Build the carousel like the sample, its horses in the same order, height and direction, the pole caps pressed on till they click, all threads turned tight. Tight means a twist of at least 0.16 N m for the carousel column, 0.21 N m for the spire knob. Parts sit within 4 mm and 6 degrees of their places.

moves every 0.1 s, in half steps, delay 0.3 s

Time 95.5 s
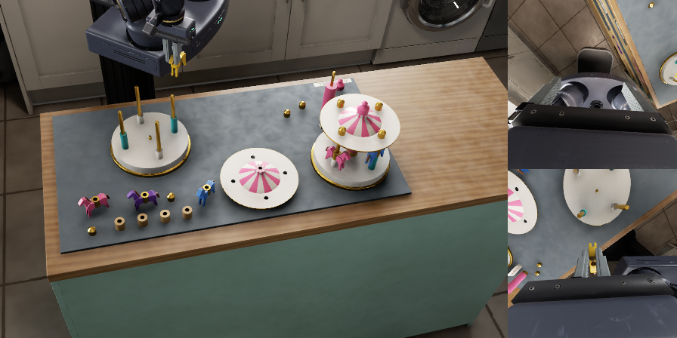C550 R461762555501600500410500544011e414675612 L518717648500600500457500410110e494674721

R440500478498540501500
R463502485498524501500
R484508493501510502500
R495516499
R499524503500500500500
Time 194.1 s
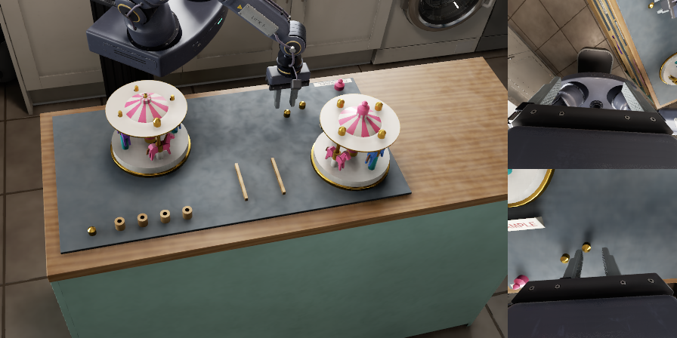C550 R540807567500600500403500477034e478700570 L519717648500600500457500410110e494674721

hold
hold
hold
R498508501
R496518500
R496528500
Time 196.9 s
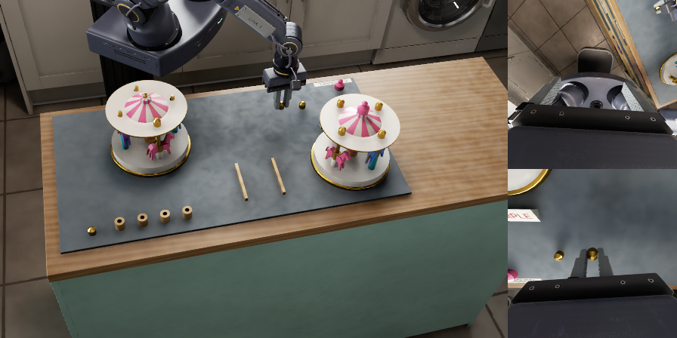C550 R535806566500600500407500463017e476699568 L519717648500600500457500410110e494674721

R385438462501434502500
R388440463501434502500
R388440463501434502500
R391440464498436501500
R389440465498434501500
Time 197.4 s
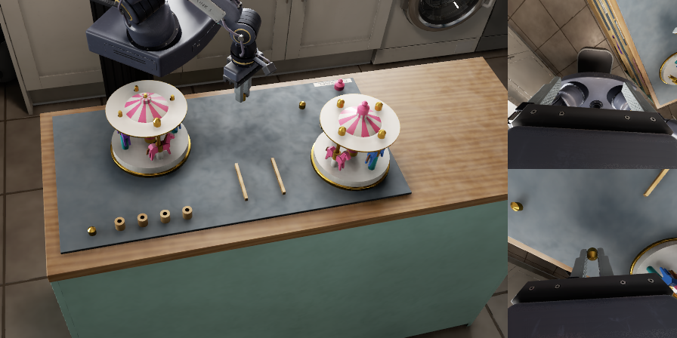C550 R506790555501600500444501417017e446687570 L518717648500600500457500410110e494674721

R391440464500434500500
R397448467501438502500
R410458471501446502500
R436474480500462500500
R462486488498478501500
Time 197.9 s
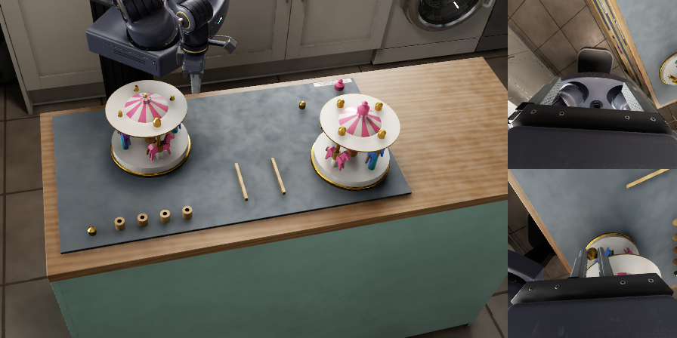C550 R476774545501600500501500400017e425678588 L518717648500600500457500410110e494674721

R482494494498488501500
hold
hold
hold
hold
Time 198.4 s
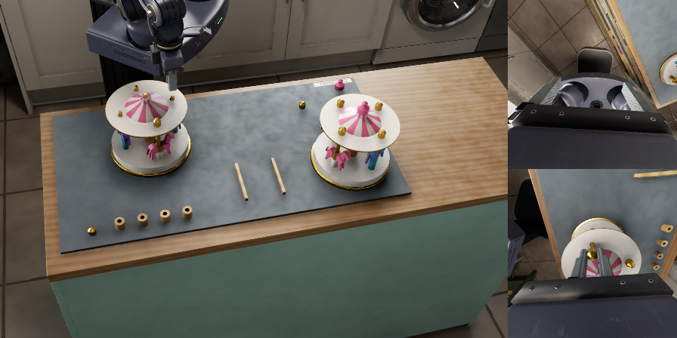C550 R464769541500600500526500404017e421676597 L518717648500600500457500410110e494674721

hold
R498502501
R498506501
R499506503
R499506503
R498508501
R498508501
R499508503
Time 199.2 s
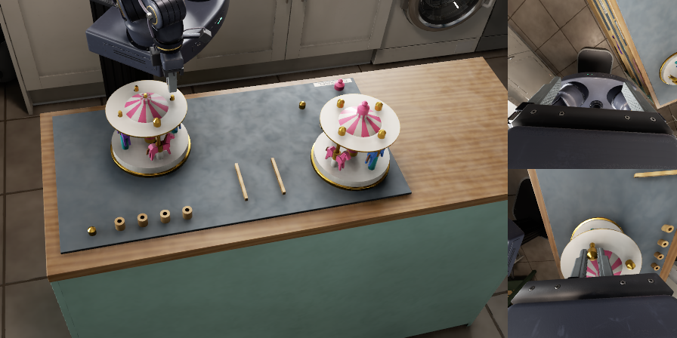C550 R464770541500600501526500404017e421676596 L518717648500600500457500410110e494674721

R499508503
R499510503
R498510501
R498508501
R499508503
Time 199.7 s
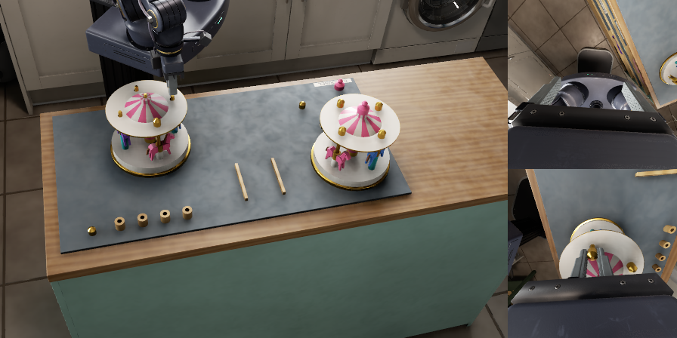C550 R464773541500600500526500404017e422676595 L518717648500600500457500410110e494674721

R499508503
R499508503
R498508501
R498510501
R499510503
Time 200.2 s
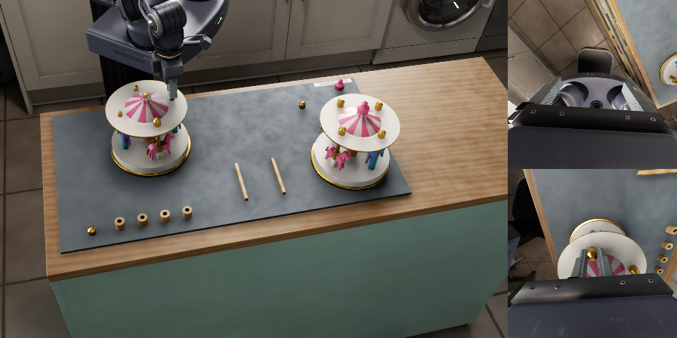C550 R464776541500600500526500404017e422676593 L518717648500600500457500410110e494674721

R499508503
R499508503
R499512503
R498516501
R498520501
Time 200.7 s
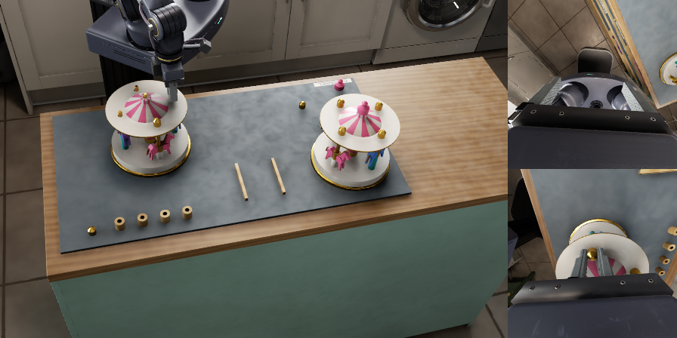C550 R464778541500600500526500404017e423677592 L518717648500600500457500410110e494674721

hold
R498518504
hold
hold
R498510504501500502510
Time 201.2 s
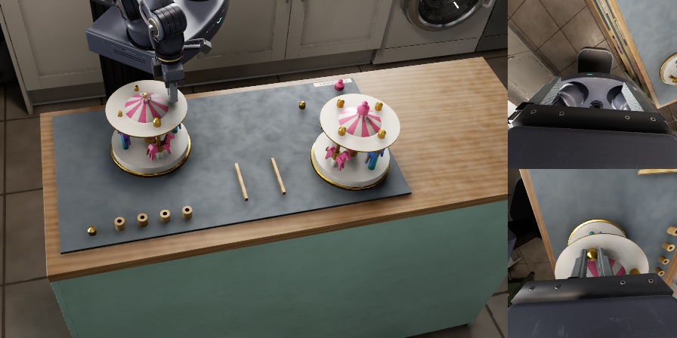C550 R464778540501600500526499404017e423677591 L518717649500600500457500410110e494674721

R498504504
R497502502
hold
hold
hold
hold
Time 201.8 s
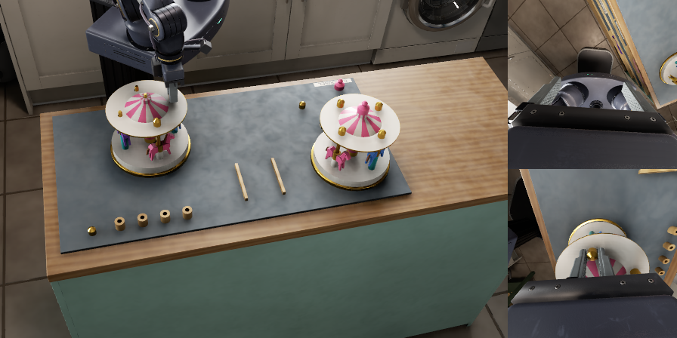C550 R464779541500600500526500404027e423677592 L518717648500600500457500410110e494675721

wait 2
R501484502
R499468503
R499462503
R499466503500500500506
R511478507
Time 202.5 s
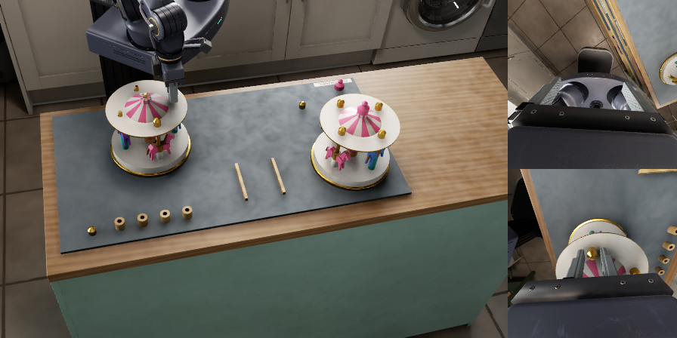C550 R464777541500600500526500404027e423677592 L518717648500600500457500410110e494674721

R527492514500502500500
R554498523500504500500
R581500533500506500500
R601506542500506500500
R611514547500506500500
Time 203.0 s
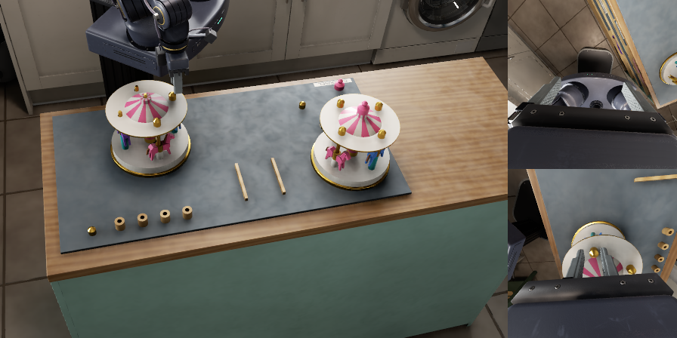C550 R468771543500600500525500403034e422676595 L518717648500600500457500410110e494674721

R612530549499508498500
R615544549499508498500
R615556549502508499500e586540422
R616564548502508499500e598548431
R614566548499508498500e610552449
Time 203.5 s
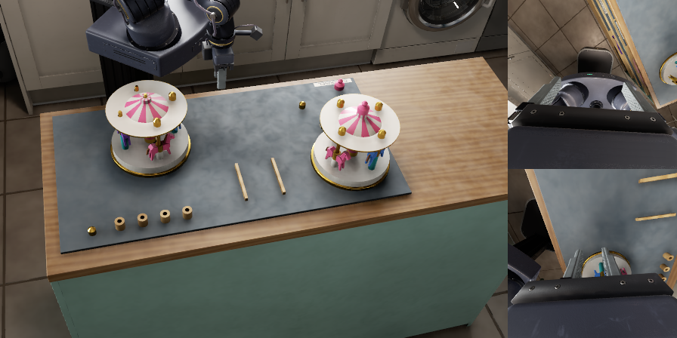C550 R497776554500600500519500402033e430680581 L518717648500600500457500410110e494674721

R614566548499508498500
R613564546499508498500
R611566547499508498500
R603560542499508498500
R594554539499506498500
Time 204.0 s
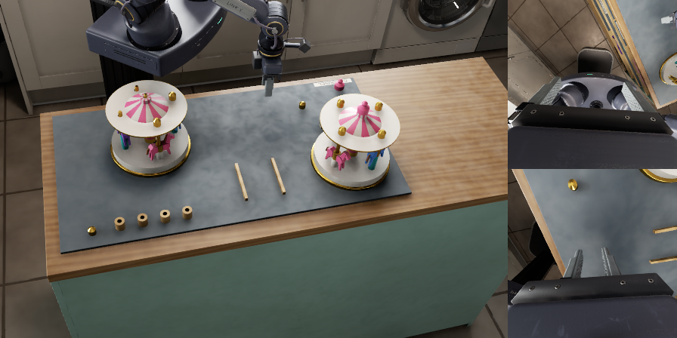C550 R529794567499600500512501401033e458693565 L519717648500600500457500410110e494674721

R565538526499504498500
R540524515501504497500
R518510506
hold
R499498498
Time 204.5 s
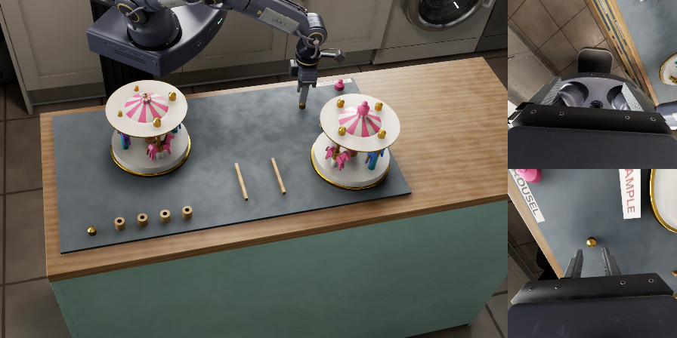C550 R553808577500600500507500400033e485708567 L519717648500600500457500410110e494674721

hold
R497500499
R497508499
R495516499498500501500
R496526500
R498532501
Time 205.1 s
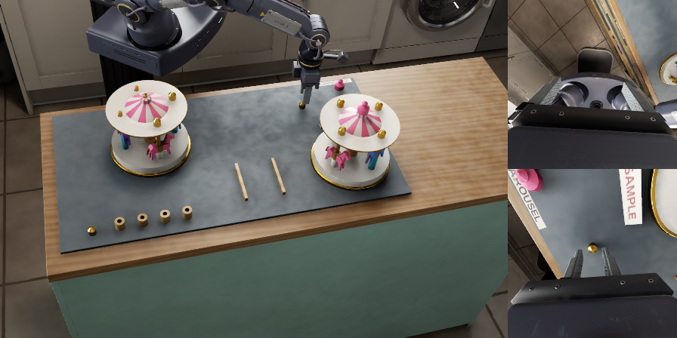C550 R554809577500600500506500400033e487710568 L519717648500600500457500410110e494674721

R498526501
R497518499
hold
R498500501
R498498501500500500466
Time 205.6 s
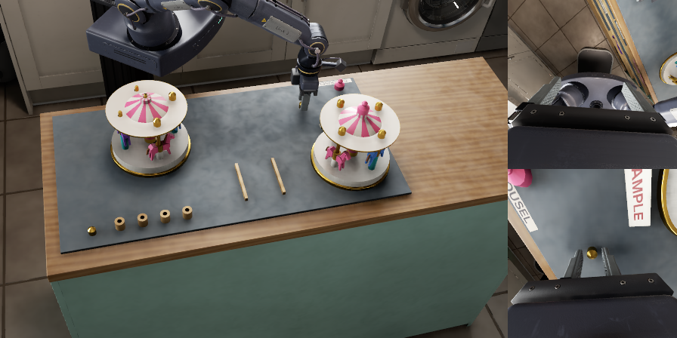C550 R554816577500600500506500400033e490713567 L519717648500600500457500410110e494674721

hold
hold
hold
hold
hold
hold
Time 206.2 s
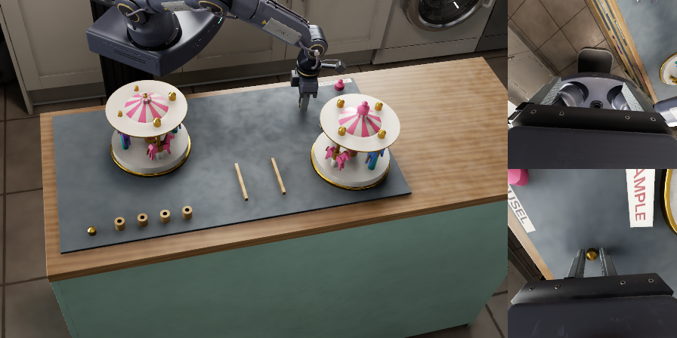C550 R554817577500600500506500400018e490714567 L519717648500600500457500410110e494674721

hold
R494480501
R485462498500504500500
R463450492500510500500
R437448485500516500500e439452488
R409442478500522500500
R390438473500528500500
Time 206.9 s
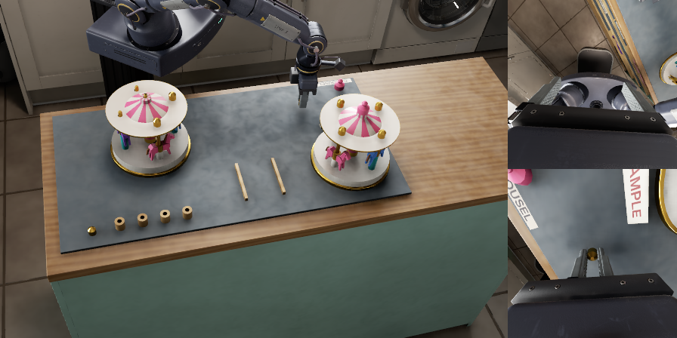C550 R553813577500600500505500400018e488711567 L519717648500600500457500410110e494674721

R383438473501530502500
R382438472501530502500
R382436472501530502500
R379436471501532502500
R382438472500530500500
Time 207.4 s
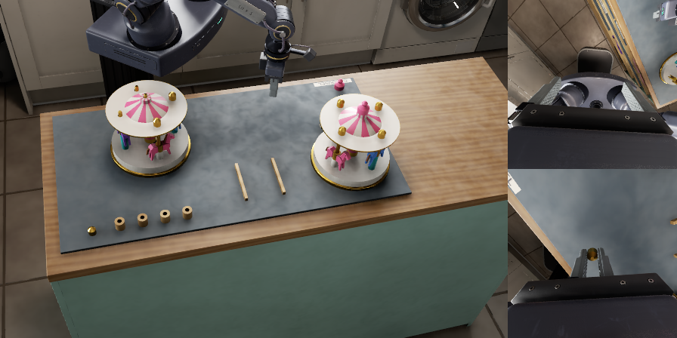C550 R528797570500600500483500401018e463694567 L518717648500600500457500410110e494674721

R382438472500530500500
R382438472501530502500
R382440472501530502500
R379452471499530503500
R379466471499530503500
